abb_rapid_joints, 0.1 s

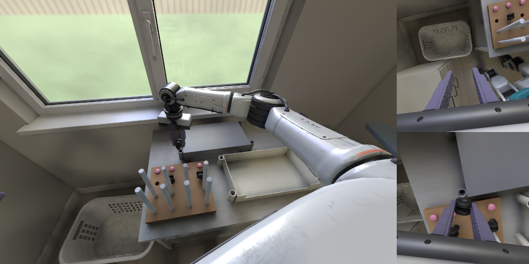R joints 77 20 -81 67 -102 90 -98, 560 -128 897, -1 0 -100, -58 -81 1, 34. L joints 115 64 -87 117 109 -104 35, 381 279 1134, 8 -3 -100, -34 -94 0, 44. Torso joints 401. Base. Head -25 44. Camera 144 -35 1374, 65 -31 -69, -42 -91 0
T_ROB_R: MoveAbsJ [77.3,20.3,-81.3,67.3,-102.3,89.7,-98.1], vmax, fine, tool0;
T_ROB_R: g_MoveTo 33.5;
T_ROB_L: MoveAbsJ [115.3,64.3,-86.7,116.6,109.3,-103.9,35.5], vmax, fine, tool0;
T_ROB_L: g_MoveTo 43.7;
Set_torso [401.3];
Set_base [0.0,0.0,0.0];
Set_head [-25.1,43.9];

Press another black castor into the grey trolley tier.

T_ROB_R: MoveAbsJ [77.0,21.2,-82.8,66.8,-102.5,87.7,-114.9], vmax, fine, tool0;
T_ROB_R: g_MoveTo 0.0;
